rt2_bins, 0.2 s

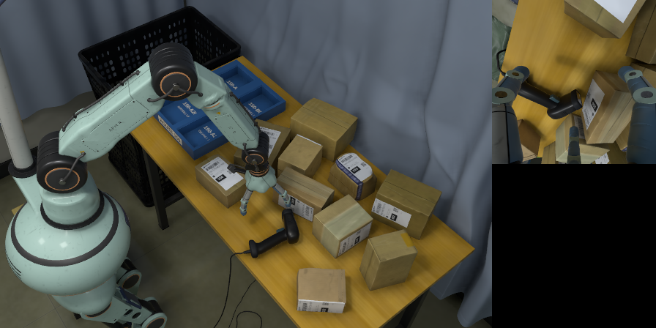R 471 -200 120, 15 2 -99, 99 2 15, 140, tips 0 -78 147, 68 39 147, -68 39 147. Base. Camera -182 -999 1467, 39 53 -76, 80 -60 -1

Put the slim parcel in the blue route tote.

0 124 146 134 124 134 191 3 128 128 128 128 128 128 128 128 128 128 128 128
